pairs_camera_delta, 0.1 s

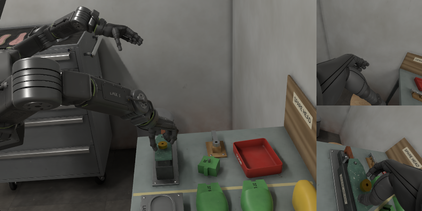R 14 114 1136, 9 88 47, 78 -35 52, 44, tips 13 11 104, 20 68 105, 5 68 105, -9 34 56, -18 33 50. L -104 -228 1412, 59 78 -21, -73 40 -55, 81, tips 13 10 103, 18 -89 104, 3 -89 105, -11 -90 102, -24 -88 86. Base. Camera 1558, -9 -88 -47

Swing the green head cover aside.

R: position x=+0 y=+1 z=+1 grip=-1 thumb thumb_x=-1 thumb_y=+0 thumb_z=+0 index index_x=+0 index_y=+0 index_z=+0 middle middle_x=+0 middle_y=-1 middle_z=+0 ring ring_x=+0 ring_y=+0 ring_z=-1 little little_x=+0 little_y=+0 little_z=+0 | L: position x=+0 y=+0 z=+0 rotation rx=+0.0 ry=+0.0 rz=+0.0 | base forward=+0 left=+0 turn_left=+0.0
